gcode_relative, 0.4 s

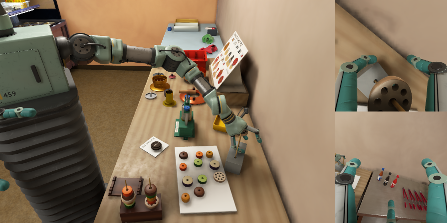R 499 -6 506, 63 77 -7, 76 -63 -14, 142, tips 0 -82 147, 71 41 147, -71 41 147. L 432 776 95, 45 48 -75, 65 40 64, 78, tips 0 48 146, 39 -22 147, -43 -24 143. Base. Camera 886 129 764, -73 38 -57, 48 88 -2

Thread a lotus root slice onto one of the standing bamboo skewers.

T2 G91 G1 X-2.5 Y-1.5 Z16.3 A0.0 B0.0 C0.0 S97.3
T2 M100 (middle) 1.9 1.1 2.6
